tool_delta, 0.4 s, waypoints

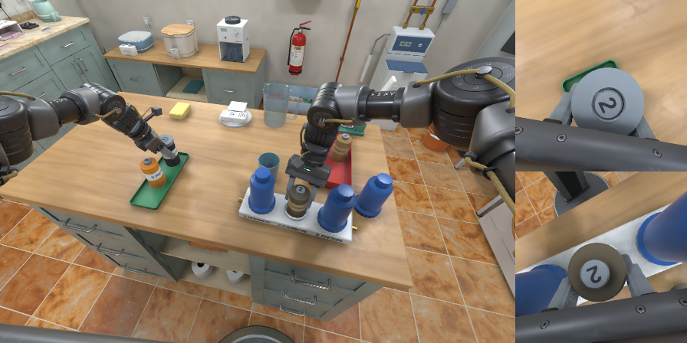R 118 541 365, -20 91 -37, -89 -1 46, 53. L -329 572 599, 32 91 27, 64 0 -77, 54. Base. Head 5 49. Camera 634, 0 75 66, 100 0 0

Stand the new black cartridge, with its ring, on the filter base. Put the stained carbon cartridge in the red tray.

R505500475496500509490 L514504472500500500490 B500500500
